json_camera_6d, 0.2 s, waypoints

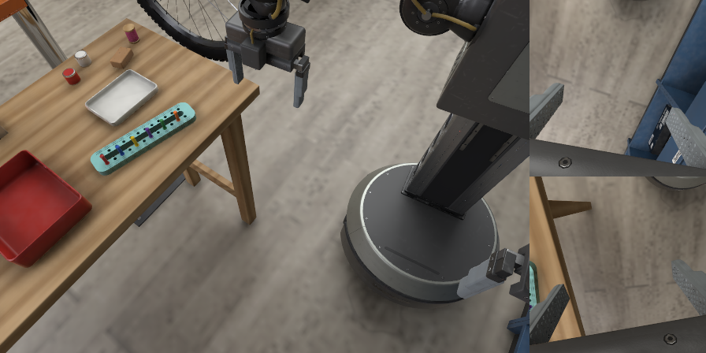R 5 -155 585, 4 51 86, 86 41 -28, 110. L 272 144 347, 4 51 86, 86 41 -28, 110. Camera 612, -4 -51 -86
{"right": {"position": [0.005, -0.155, 0.585], "rotation": [0.501, -0.756, 0.422, 0.865, 0.414, -0.284], "gripper": 0.110}, "left": {"position": [0.272, 0.144, 0.347], "rotation": [0.500, -0.756, 0.422, 0.865, 0.414, -0.285], "gripper": 0.110}}

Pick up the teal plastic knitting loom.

{"right": {"position": [0.005, -0.155, 0.585], "rotation": [0.501, -0.756, 0.422, 0.865, 0.414, -0.284], "gripper": 0.078}, "left": {"position": [0.272, 0.144, 0.347], "rotation": [0.500, -0.756, 0.422, 0.865, 0.414, -0.285], "gripper": 0.070}}
